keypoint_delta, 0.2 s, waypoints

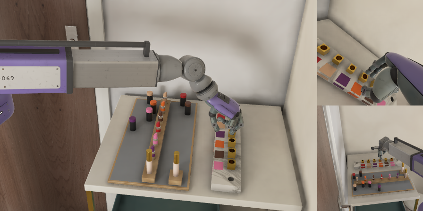R 200 713 956, 0 100 0, 98 0 -19, 29, tips 14 25 122, 24 69 123, 6 69 123, -8 29 69, -17 31 62. Base. Camera 1619, 0 55 83, 100 0 0

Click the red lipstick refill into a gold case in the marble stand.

R450485514504500498495500500t501501500i500500500m500500500r499501505l500501504 B500500500
